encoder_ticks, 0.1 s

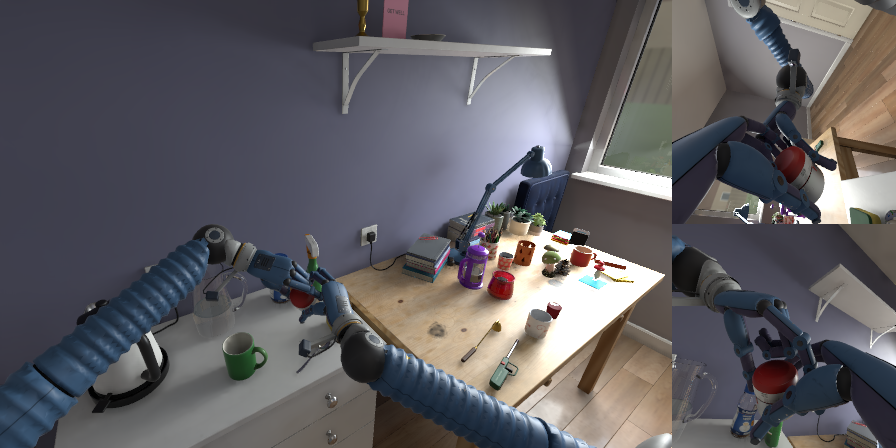R joints 0 44 -15 134 -30 -52 92, 640 -323 303, 85 15 -50, 51 -45 74, 69, tips 15 -6 142, 23 77 143, 7 77 141, -9 36 57. L joints 65 5 -64 79 116 -73 -97, 633 -312 322, -1 -62 -79, 85 41 -33, 57, tips 15 10 144, 15 -91 142, 7 -34 76, -9 -33 65. Torso joints 469. Camera 75 -54 799, 77 -48 -43, -53 -85 0
2050,2551,1877,3574,1711,1452,3093,69,15,-6,142,23,77,143,7,77,141,-9,36,57,2788,2100,1322,2944,3363,1220,943,57,15,10,144,15,-91,142,7,-34,76,-9,-33,65,469

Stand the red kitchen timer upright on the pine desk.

2050,2551,1877,3574,1711,1452,3093,53,15,8,145,22,67,140,7,68,138,-9,35,58,2790,2101,1324,2946,3364,1218,946,56,15,8,142,15,-91,142,7,-34,80,-9,-31,70,469
